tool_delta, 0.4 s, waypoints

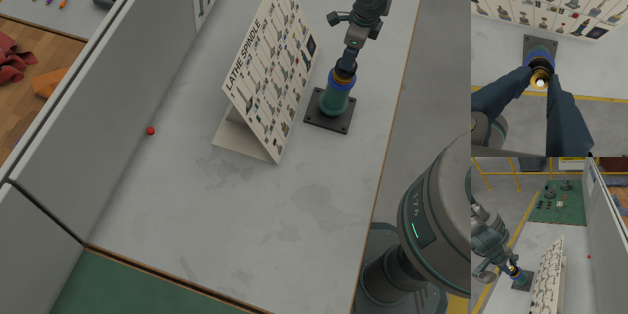R 313 863 758, 5 99 11, 43 -12 89, 32. Base. Camera 1116, 0 89 46, 100 -1 0

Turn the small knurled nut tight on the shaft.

R500500500500500500512 B500500500
